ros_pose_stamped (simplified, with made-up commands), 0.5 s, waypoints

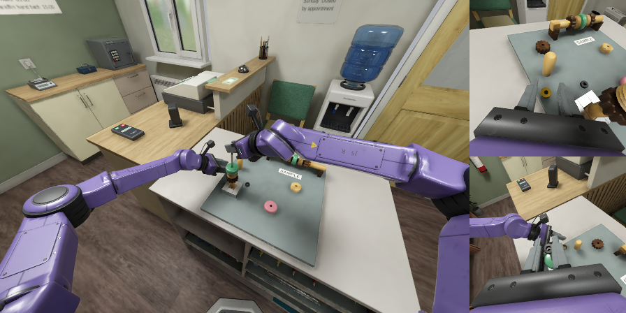R 544 40 265, 57 59 -58, 72 -69 0, 19. L 638 72 65, 42 -70 -57, -86 -51 0, 39. Base. Camera 133 6 603, 73 5 -68, 6 -100 0
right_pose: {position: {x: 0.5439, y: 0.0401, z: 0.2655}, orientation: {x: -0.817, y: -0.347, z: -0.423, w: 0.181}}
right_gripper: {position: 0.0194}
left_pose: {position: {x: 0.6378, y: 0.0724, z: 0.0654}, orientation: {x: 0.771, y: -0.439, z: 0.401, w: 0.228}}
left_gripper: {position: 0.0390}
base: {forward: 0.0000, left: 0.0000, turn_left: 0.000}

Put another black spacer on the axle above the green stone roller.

right_pose: {position: {x: 0.5434, y: 0.0392, z: 0.2341}, orientation: {x: -0.817, y: -0.347, z: -0.423, w: 0.181}}
right_gripper: {position: 0.0000}
left_pose: {position: {x: 0.6373, y: 0.0719, z: 0.0659}, orientation: {x: 0.771, y: -0.439, z: 0.401, w: 0.228}}
base: {forward: 0.0001, left: 0.0000, turn_left: 0.000}
